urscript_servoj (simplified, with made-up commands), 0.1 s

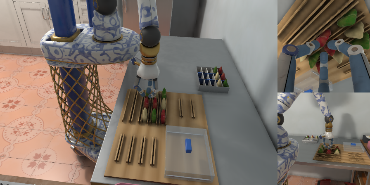R joints 43 36 -10 120 14 24 -83, 303 -309 82, 0 -1 -100, 94 34 0, 20, tips 0 -18 146, 15 9 146, -16 9 146. Torso joints 579. Base. Camera 354 -1044 629, -10 80 -60, 99 13 2
servoj([0.7489, 0.6237, -0.1783, 2.1008, 0.2395, 0.4261, -1.4560])
rq_move(219)
set_thumb([0.000, -0.018, 0.146])
set_index([0.015, 0.009, 0.146])
set_middle([-0.016, 0.009, 0.146])
set_torso([0.579])
set_base([0.000, 0.000, 0.0000])

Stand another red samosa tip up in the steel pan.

servoj([0.7612, 0.6549, -0.1637, 2.0982, 0.2464, 0.3955, -1.4625])
set_thumb([0.000, -0.019, 0.146])
